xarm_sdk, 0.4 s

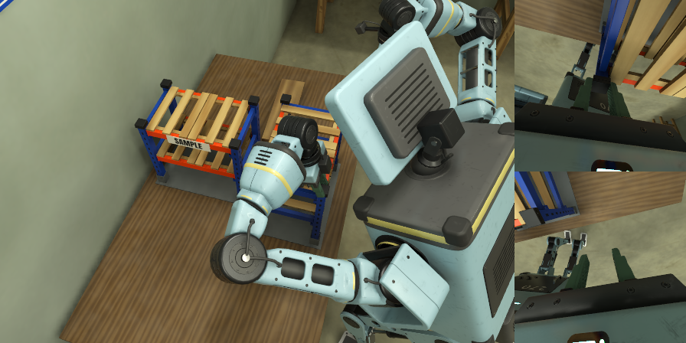R 380 -299 367, 0 0 -100, 36 -93 0, 41. L 316 115 317, -32 -12 -94, 35 -94 0, 28. Base. Camera 71 638 1198, 38 -43 -82, -79 -61 -4
right.set_servo_cartesian([380.0, -299.4, 366.9, 179.9, 0.2, 20.9])
right.set_gripper_position(315)
left.set_servo_cartesian([315.6, 114.5, 317.0, -179.9, 20.2, 20.2])
left.set_gripper_position(215)
base.move(0.0, 0.0, 0.0)

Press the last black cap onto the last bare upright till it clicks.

right.set_servo_cartesian([380.1, -299.3, 366.8, 179.9, 0.2, 20.9])
left.set_servo_cartesian([313.7, 114.5, 304.5, -179.8, 20.2, 20.3])
left.set_gripper_position(0)
